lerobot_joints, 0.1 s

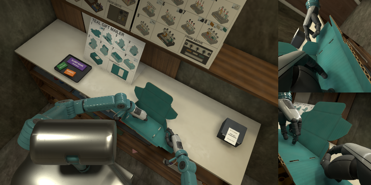R joints 13 42 -32 99 75 -22 -14, 469 -157 802, 16 54 -83, 86 34 38, 0, tips 33 78 94, 28 109 121, 5 40 64. L joints 45 24 -56 93 50 -57 -33, 494 36 817, 25 3 -97, -21 98 -2, 14, tips 15 -28 123, 15 -72 125, 6 -44 69. Torso joints 312. Base. Camera 17 -193 1945, 47 25 -85, 53 -84 5
{"right_j1.pos": 13.1, "right_j2.pos": 41.8, "right_j3.pos": -32.3, "right_j4.pos": 99.0, "right_j5.pos": 75.2, "right_j6.pos": -22.0, "right_j7.pos": -13.9, "right_grip.pos": 0, "right_thumb_x.pos": 32.6, "right_thumb_y.pos": 78.3, "right_thumb_z.pos": 94.2, "right_index_x.pos": 28.2, "right_index_y.pos": 109.3, "right_index_z.pos": 121.3, "right_middle_x.pos": 5.3, "right_middle_y.pos": 40.1, "right_middle_z.pos": 63.9, "left_j1.pos": 44.6, "left_j2.pos": 24.0, "left_j3.pos": -55.9, "left_j4.pos": 93.3, "left_j5.pos": 50.3, "left_j6.pos": -56.8, "left_j7.pos": -32.9, "left_grip.pos": 15, "left_thumb_x.pos": 14.6, "left_thumb_y.pos": -28.4, "left_thumb_z.pos": 122.9, "left_index_x.pos": 15.1, "left_index_y.pos": -71.6, "left_index_z.pos": 125.1, "left_middle_x.pos": 6.3, "left_middle_y.pos": -43.5, "left_middle_z.pos": 69.1, "t1.pos": 312.2, "forward.pos": 0.0, "left.pos": 0.0, "turn_left.pos": 0.0}

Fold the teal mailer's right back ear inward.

{"right_j1.pos": 15.4, "right_j2.pos": 41.6, "right_j3.pos": -35.2, "right_j4.pos": 99.1, "right_j5.pos": 80.7, "right_j6.pos": -21.8, "right_j7.pos": -24.9, "right_grip.pos": 0, "right_thumb_x.pos": 32.7, "right_thumb_y.pos": 78.1, "right_thumb_z.pos": 94.5, "right_index_x.pos": 29.6, "right_index_y.pos": 109.3, "right_index_z.pos": 121.3, "right_middle_x.pos": 5.3, "right_middle_y.pos": 40.1, "right_middle_z.pos": 63.9, "left_j1.pos": 44.4, "left_j2.pos": 23.9, "left_j3.pos": -56.3, "left_j4.pos": 92.2, "left_j5.pos": 50.3, "left_j6.pos": -56.9, "left_j7.pos": -33.3, "left_grip.pos": 37, "left_thumb_x.pos": 15.1, "left_thumb_y.pos": -11.2, "left_thumb_z.pos": 124.9, "left_index_x.pos": 15.1, "left_index_y.pos": -82.7, "left_index_z.pos": 126.1, "left_middle_x.pos": 6.3, "left_middle_y.pos": -43.5, "left_middle_z.pos": 67.0, "t1.pos": 311.8, "forward.pos": 0.0, "left.pos": 0.0, "turn_left.pos": 0.0}
